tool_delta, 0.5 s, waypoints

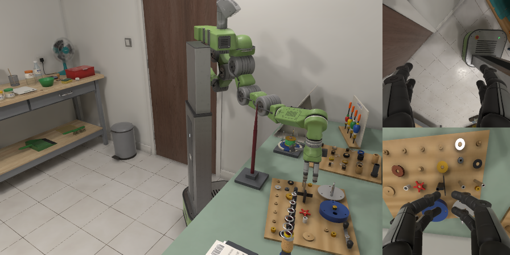R 478 686 990, 5 100 -2, 38 0 93, 20, tips 18 -18 147, 18 18 147, -18 18 147, -18 -18 147. L 81 697 2173, 0 100 0, 20 0 -98, 126, tips 18 74 147, 18 -74 147, -18 -74 147, -18 74 147. Base. Camera 820, -1 41 91, 100 3 0

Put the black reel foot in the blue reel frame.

R505503514490493376501i500500500m500500500r500500500 L500500500500500500500 B500500500
